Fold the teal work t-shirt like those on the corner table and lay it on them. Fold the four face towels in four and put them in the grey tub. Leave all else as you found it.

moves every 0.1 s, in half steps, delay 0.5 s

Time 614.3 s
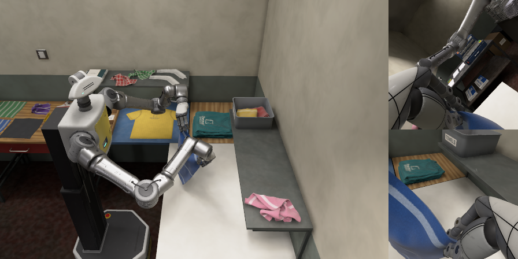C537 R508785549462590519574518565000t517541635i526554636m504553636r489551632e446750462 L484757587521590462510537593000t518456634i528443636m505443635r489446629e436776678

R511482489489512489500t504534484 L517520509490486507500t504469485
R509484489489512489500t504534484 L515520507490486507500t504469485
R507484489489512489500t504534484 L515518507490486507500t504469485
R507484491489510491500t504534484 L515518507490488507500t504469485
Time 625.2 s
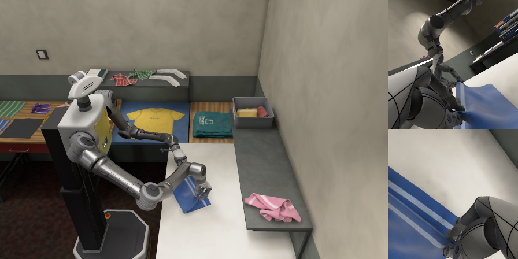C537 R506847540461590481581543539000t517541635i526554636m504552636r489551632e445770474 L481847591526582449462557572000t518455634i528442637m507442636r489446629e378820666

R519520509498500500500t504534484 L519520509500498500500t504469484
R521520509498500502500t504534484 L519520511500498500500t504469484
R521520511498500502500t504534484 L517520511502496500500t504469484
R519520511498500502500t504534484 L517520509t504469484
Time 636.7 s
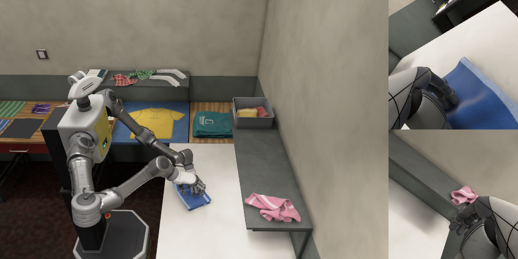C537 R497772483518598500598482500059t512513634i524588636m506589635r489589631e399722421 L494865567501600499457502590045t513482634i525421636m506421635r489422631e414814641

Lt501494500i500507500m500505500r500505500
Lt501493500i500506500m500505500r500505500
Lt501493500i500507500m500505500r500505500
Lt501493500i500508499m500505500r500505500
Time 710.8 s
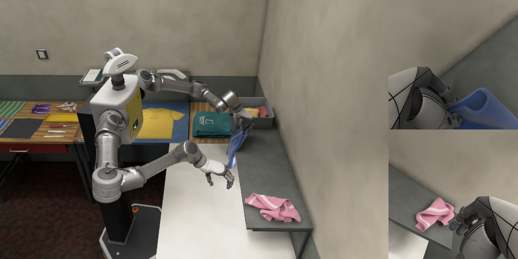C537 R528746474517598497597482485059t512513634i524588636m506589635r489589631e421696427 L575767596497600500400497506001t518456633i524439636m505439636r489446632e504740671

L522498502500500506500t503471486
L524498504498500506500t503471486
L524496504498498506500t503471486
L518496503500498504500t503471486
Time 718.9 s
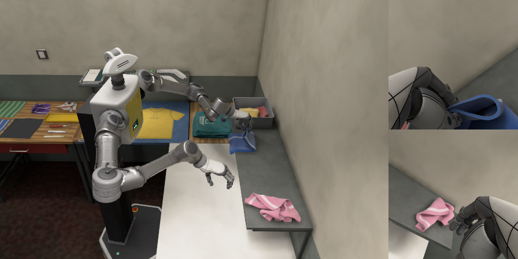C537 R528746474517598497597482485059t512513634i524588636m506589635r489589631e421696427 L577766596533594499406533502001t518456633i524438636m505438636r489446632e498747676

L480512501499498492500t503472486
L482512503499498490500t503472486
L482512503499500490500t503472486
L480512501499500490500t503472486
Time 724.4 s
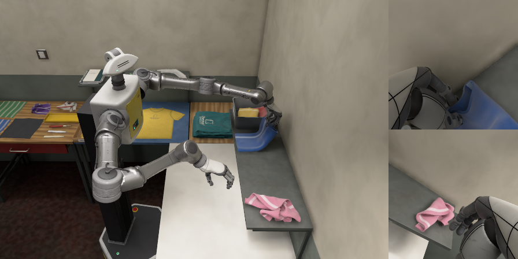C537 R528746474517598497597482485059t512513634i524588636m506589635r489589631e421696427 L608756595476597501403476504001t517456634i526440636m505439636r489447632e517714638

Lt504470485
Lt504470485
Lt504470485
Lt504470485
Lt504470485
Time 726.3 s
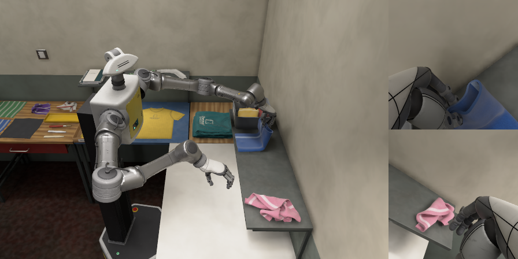C537 R528746475518598497597482485059t512513634i524588636m506589635r489589631e421696427 L602758596490599501401490504001t517456634i526439636m505439636r489447632e515723651

L474512502499500486500t503470486
L476512504499500486500t503470485
L476510502499500486500t503470485i495520491
L474510502499502486500t503470485
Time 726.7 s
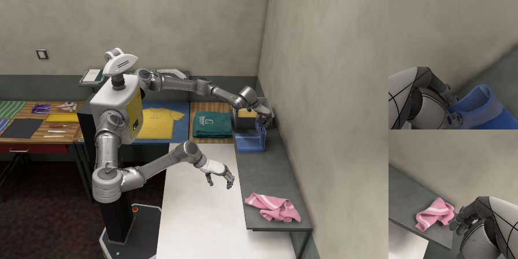C537 R528746474517598497597482485059t512513634i524588636m506589635r489589631e421696427 L598759596500600500400500504001t518456634i526439636m505439637r489447632e512728659

L474512502499502486500t503470485i497521491m501513494
L476512504499500486500t503470485
L476512502499498486500t503470485
L474514502501498486500t503470485
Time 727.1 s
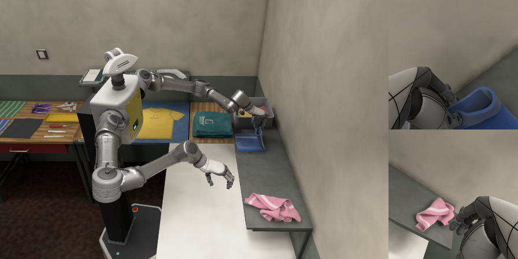C537 R528746474517598497597482485059t512513634i524588636m506589635r489589631e421696427 L593762596511599500401511504001t518456634i526439636m505439637r489447632e508734665

L474514502501500486500t503470485m498514493r500501500
L476514502499500486500t503470485
L476514502499498488500t504470485e485520511
L476514502499498486500t503470485
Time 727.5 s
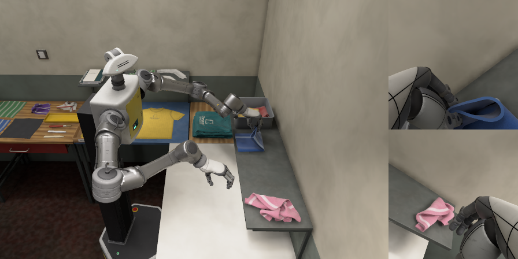C537 R528746474517598497597482485059t512513634i524588636m506589635r489589631e421696427 L589764596522598499403522504001t518456634i525439636m508439637r489447632e504740670

L476514502499500486500t503470485
L478512502499500488500t503470485
L482510503499500490500t503470485
L484512503499498492500t503470485
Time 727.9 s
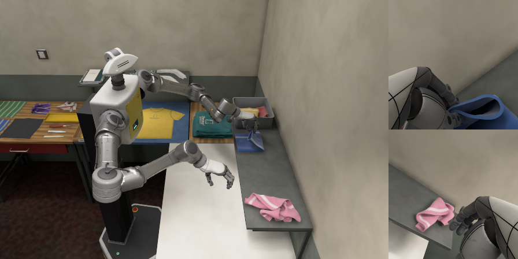C537 R528746474517598497597482485059t512513634i524588636m506589635r489589631e421696427 L584768596532595499405532503001t518456634i526439636m506439637r489448632e500746673

L484512503501498492500t503470485
L484512501501500492500t503470485
L484512501499500492500t503470485
L484510501499500492500t503470485
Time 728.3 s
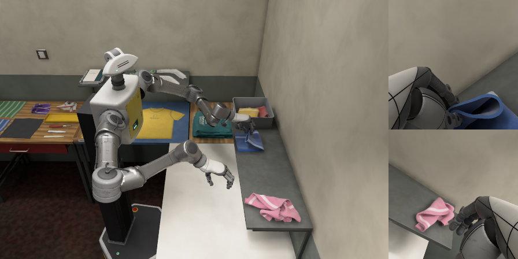C537 R528746474517598497597482485059t512513634i524588636m506589635r489589631e421696427 L580770596541591499409541502000t518456634i526439636m506439637r489448632e497751675

L484510503499498492500t503470485
L484510503499498492500t503470485
L486510501499500492500t503470485
L490508501500500494500t503470486
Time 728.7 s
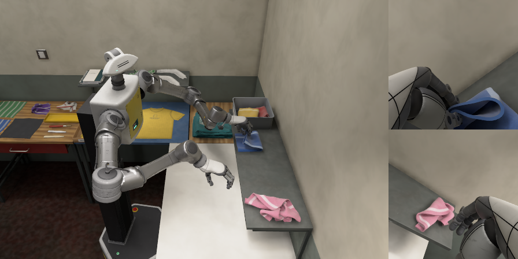C537 R528746474517598497597482485059t512513634i524588636m506589635r489589631e421696427 L578773596547588499412547502000t518455634i526439636m506438637r489448632e494754676

Lt503471486
Lt503471486
Lt503471486
Lt503471486
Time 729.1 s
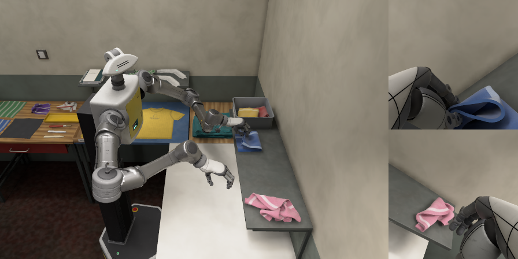C537 R528746474517598497597482485059t512513634i524588636m506589635r489589631e421696427 L575775596552586499414552501000t518455633i526439636m506438637r489448632e491758677

Lt503471486
L498498504t503471486
L500498504t503471486
Lt503471486
Lt503471486
Lt503471486
Lt503471486
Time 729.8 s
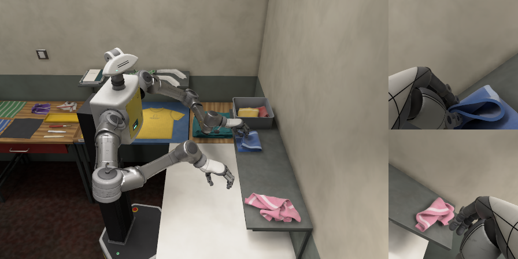C537 R528746474517598497597482485059t512513634i524588636m506589635r489589631e421696427 L574776596553585499415553501000t518455633i526439636m506438637r489448632e490760677

L496500502t503471486
L492502503500500498500t503471486e502498500
L490506501500500496500t503471486
L492506501t503471486
L490508501500500498500t503471486
L490508501500500496500t503471486
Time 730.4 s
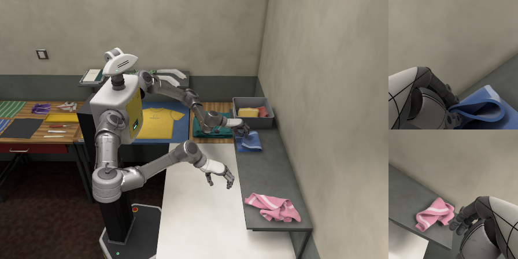C537 R528746474517598497597482485059t512513634i524588636m506589635r489589631e421696427 L575776596553585499415553501000t518455633i526439636m506438637r489448632e490760677

L490508501t503471486
L490508501500500496500t503471486
L490506501t503471486
L492508501500500496500t503471486
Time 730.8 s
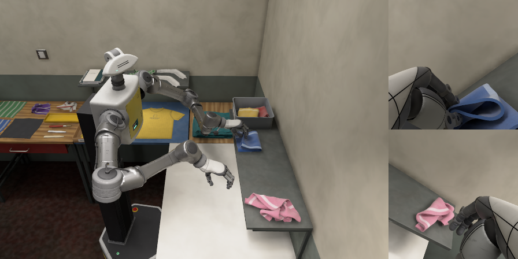C537 R528746474517598497597482485059t512513634i524588636m506589635r489589631e421696427 L573778596555584499416555500000t518455633i526439636m506438637r489448632e489760677

L492508501t503471486
L490508503500500498500t503471486
L490504503500500498500t503471486
Lt503471486
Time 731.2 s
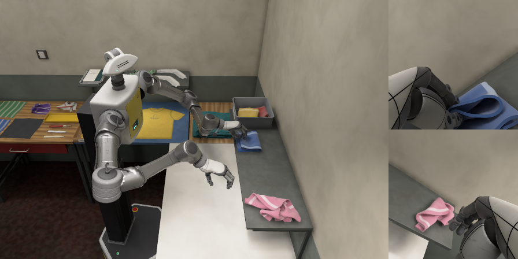C537 R528746474517598497597482485059t512513634i524588636m506589635r489589631e421696427 L572780595557582499418557500000t518455633i526439636m506438637r489448632e488762678

Lt503471486
Lt503471486
Lt503471486
L500496502t503474488i496518492m500511494r500497500
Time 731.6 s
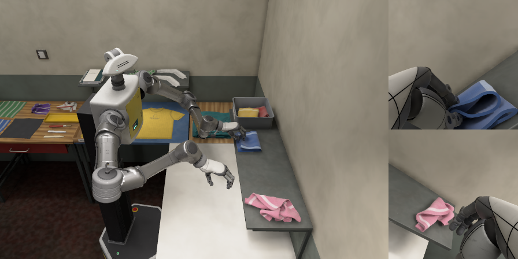C537 R528746474517598497597482485059t512513634i524588636m506589635r489589631e421696427 L570782595558581499419558500000t518455633i526439636m506438637r489448632e486764678

L506492502t499495497i498501498m500497498r500488501
L508488501t496522501i499485500m500479499r500470501
L504490502t495532501i500473499m500474499r500468501
L500494502t495533500i500473499m500479499r500481499
Lt497516499i500486499m500490499r500490498
L498498502
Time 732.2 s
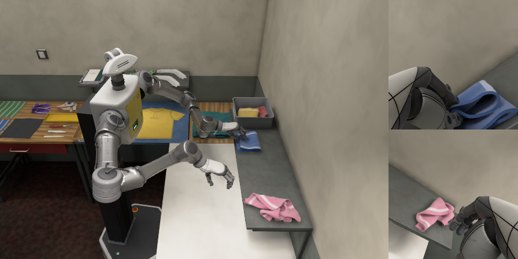C537 R528746474517598497597482485059t512513634i524588636m506589635r489589631e421696427 L570781595559581499419559500001t518455633i525439636m507438637r489446632e486764678

L496498502t499504500m500499500
hold
L494498500t499504500
L490496501
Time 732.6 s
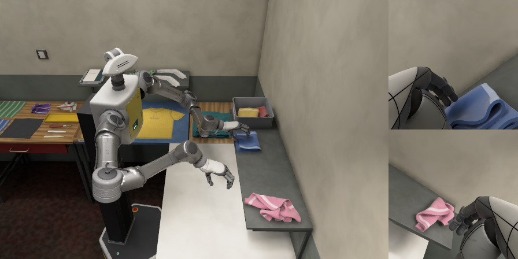C537 R528746474517598497597482485059t512513634i524588636m506589635r489589631e421696427 L572780595559581499419559500058t513485634i525411635m507412635r489414632e487763677

L488496501
L488496503e502494502
L488494501
L486494501
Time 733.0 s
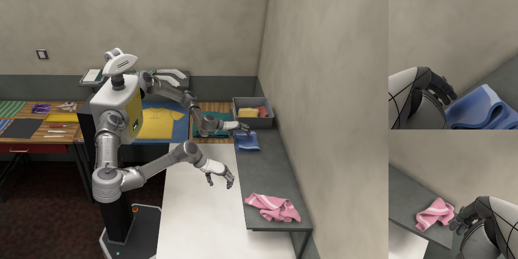C537 R528746474517598497597482485059t512513634i524588636m506589635r489589631e421696427 L572779595559581499419559500061t512487634i525410635m507410635r489410631e487763677

L486496501
L486494503t500501501
L484494503t500500501
L484494501t500498500
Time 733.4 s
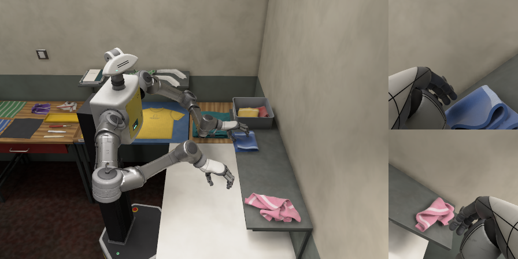C537 R528746474518598497597482485059t512513634i524588636m506589635r489589631e421696427 L569779595559581499419559500063t512489634i525410635m507410635r489410631e487763678

L486494501
L488496501
L490496501
L490496501
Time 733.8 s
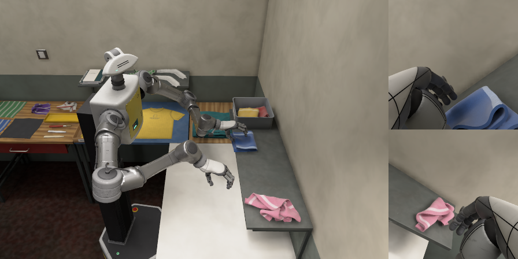C537 R528746474517598497597482485059t512513634i524588636m506589635r489589631e421696427 L567778595559581499419559500064t512490634i525410635m507410635r489410631e486763678

hold
L496496502
hold
hold
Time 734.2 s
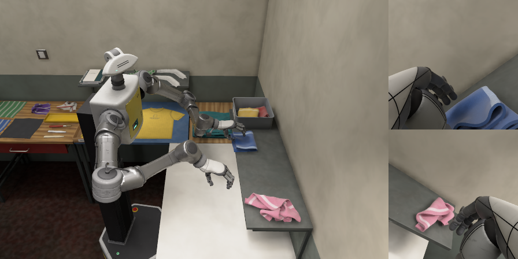C537 R528746474517598497597482485059t512513634i524588636m506589635r489589631e421696427 L564777595559581499419559500062t512488634i525410635m507410635r489410631e485764678

hold
L494504504500500498500
L492510507
L493512509500500498500
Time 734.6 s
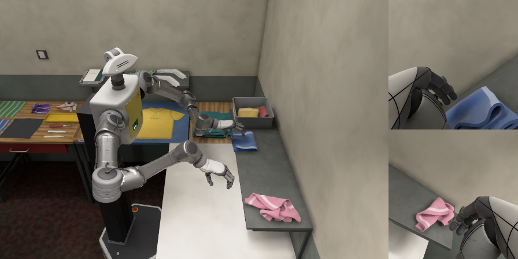C537 R528746474517598497597482485059t512513634i524588636m506589635r489589631e421696427 L563777594559581499419559500062t512488634i525410635m507410635r489410631e485764678

L493510509500500496500
L493512509
L493512509500500498500
L492512507500500498500e496500506
L492510507
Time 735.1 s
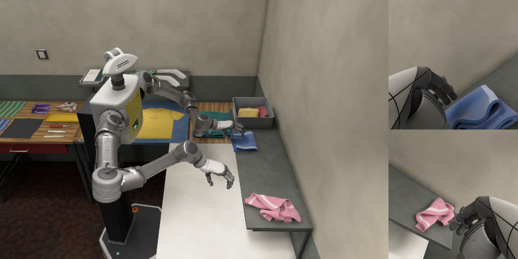C537 R528746474517598497597482485059t512513634i524588636m506589635r489589631e421696427 L563778595559580499420559500062t512488634i525410635m507410635r489410631e484765679

L494510506500500498500
L496512504500500496500
L496512502
L496510502500500498500
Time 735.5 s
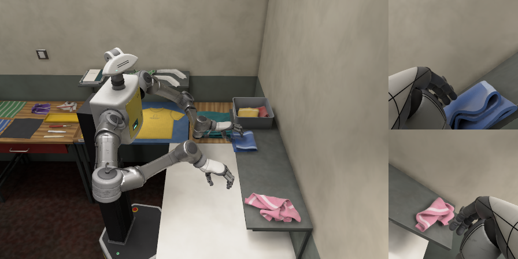C537 R528746474517598497597482485059t512513634i524588636m506589635r489589631e421696427 L562781596561579499421561500062t512488634i525410635m507410635r489410631e482766680

L496512502500500498500
L496512502
L496512502500500498500
L498512502500500496500
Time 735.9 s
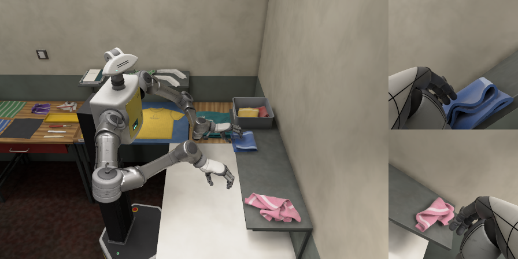C537 R528746474517598497597482485059t512513634i524588636m506589635r489589631e421696427 L561784597563578499422563500062t512488634i525410635m507410635r489410631e481767681

L498512502
L496510502500500498500
L496510502500500498500
L496510502500500496500
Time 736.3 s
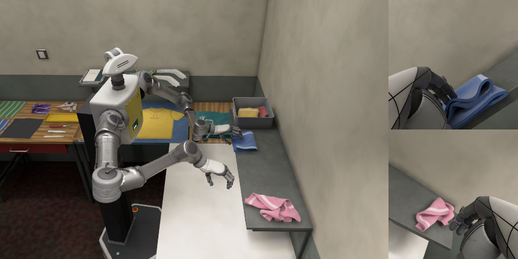C537 R528746474517598497597482485059t512513634i524588636m506589635r489589631e421696427 L561786597564577499423564500062t512488634i525410635m507410635r489410631e479768681

L494508502500500496500m500501500
L490504503500500496500
L490504503500500494500i500502501e500500502
L490502503500500494500e500500502
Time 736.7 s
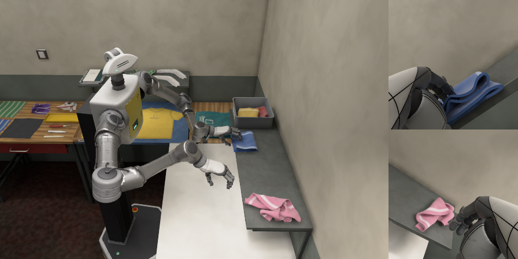C537 R528746474517598497597482485059t512513634i524588636m506589635r489589631e421696427 L561789597565576499424565500062t512488634i525410635m507410635r489410631e478770681

L492502503500500494500m499503500
L490504503502500494500i500503500
L490504503500500496500
L490502503500500496500m500503500
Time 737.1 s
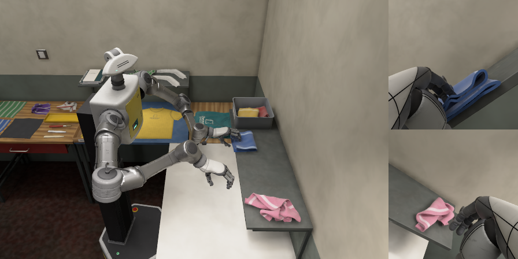C537 R528746474517598497597482485059t512513634i524588636m506589635r489589631e421696427 L560790597568574499426568500063t512488634i525409635m507409635r489410631e477771681

L490502503500500494500
L490504503500500494500i500503499
L490504503500500494500m500503499
L490504503500500494500
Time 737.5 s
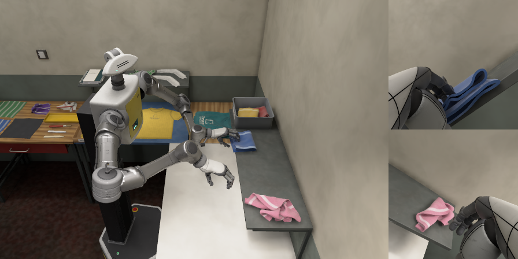C537 R528746474517598497597482485059t512513634i524588636m506589635r489589631e421696427 L558791597571570500430571501063t512488634i525409636m506409636r489410631e476772681

L490502503500500496500m500503499
L492502503500500496500m500503500
L494502500
Li501503501
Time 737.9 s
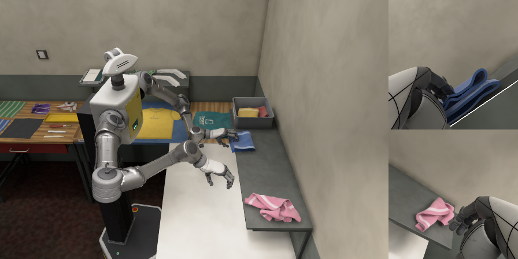C537 R528746474517598497597482485059t512513634i524588636m506589635r489589631e421696427 L557791597574567499433574500062t512488634i525410635m506410636r489410631e474773681

hold
hold
Li500502500
hold
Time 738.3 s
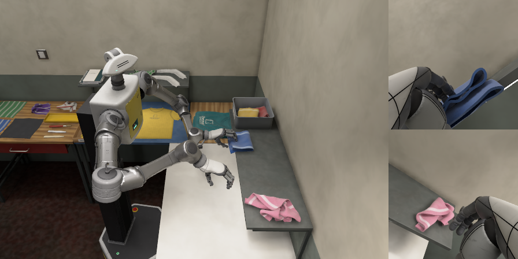C537 R528746474517598497597482485059t512513634i524588636m506589635r489589631e421696427 L555791597577564499436577500062t512488634i525410635m506410635r489410631e473774681

hold
Li500501500
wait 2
L502502502500500496500t501497500i500504500m500504500r500503500
L504502502501500490500t501495500i500505500m500505500r500505500
L504500504501500488500t501495500i500505500m500505500r500505500
L504500504499500488500t501496500i500505500m500505500r500505500
L504500502499500488500t501496500i500505500m500505500r500505500
L504500502501500490500t501496500i500506500m500505500r500505500
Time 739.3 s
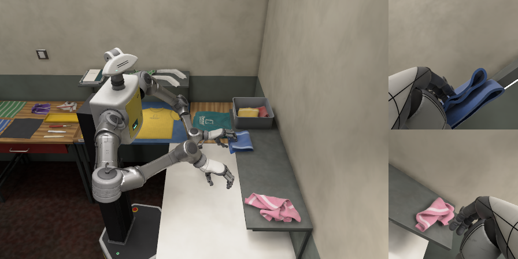C537 R528746474518598497597482485059t512513634i524588636m506589635r489589631e421696427 L555791597577563499437577500061t512488634i525411636m506411635r489410631e473774681

L504498504500500494500t501496500i500506500m500505500r500505500
L502496504500500498500i500506500m500505500r500505500
L502494504t500497501i500506500m500505500r500505500
L502494502t500497501i500507500m500506500r500505500
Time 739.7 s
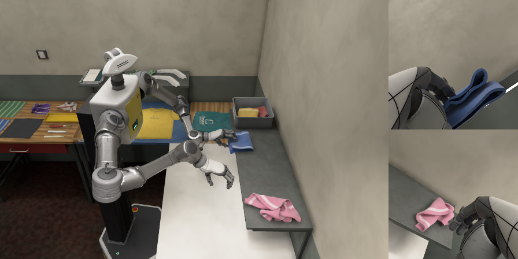C537 R528746474517598497597482485059t512513634i524588636m506589635r489589631e421696427 L557791597583556499444583500051t513482634i525416636m506415635r489415631e473775681

L500494502t501496500i500507499m500506499r500506500
L500494504t501494499i500508499m500506499r500506500
L500494504t501494500m500506500r500506500e508492501
L500494502i500506500m500505500r500506499
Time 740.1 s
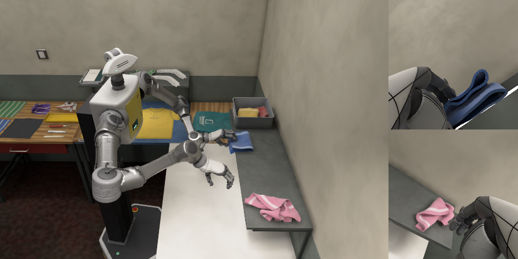C537 R528746474518598497597482485059t512513634i525588636m506589635r489589631e421696427 L557790597585552500448585500041t514478634i525421636m507420636r489421632e473775680

L500494502t501496500i500506500m500505500r500507499
Lt501495500i499507500m500506500r500506500
L498494504t501494499i499508499m500506499r500505500
L498494504t501494500i499509499m500507499r500506500
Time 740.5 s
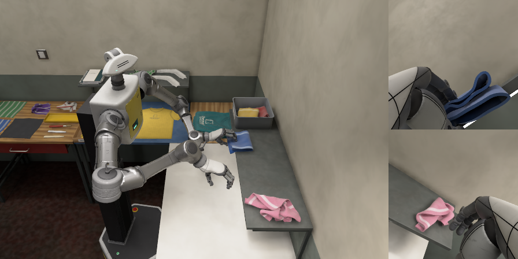C537 R528746474517598497597482485059t512513634i524588636m506589635r489589631e421696427 L558789597585553500447585500030t515473634i525427636m507426635r489427632e473774680

Lt501494500i500504499m500507499r500507499
L498498502t500498500r500507499
L496500502m500507499r500507499
Lt501490497i499508498m500504498r500505499
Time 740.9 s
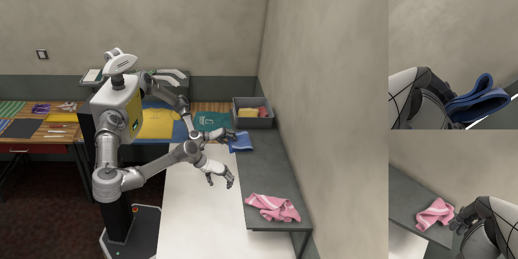C537 R528746474517598497597482485059t512513634i525588636m506589635r489589631e421696427 L558788597585552500448585500022t515469635i525431637m507431636r489433632e474773680

Lt503476493i498514496m499507497
Lt504466487i497520493m499510495r500506497
Lt504466486i496521492m499511495r500507497
Lt504469487
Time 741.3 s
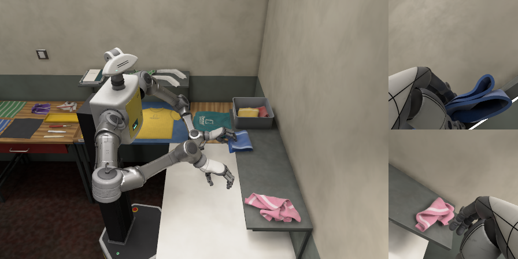C537 R528746474517598497597482485059t512513634i524588636m506589635r489589631e421696427 L558787597585552500448585501019t515469635i526433636m507435637r489438632e474773681

Lt503470487i497519492m500511495r500505498
Lt503470486i498520492m500512495
Lt503469486
Lt503470486
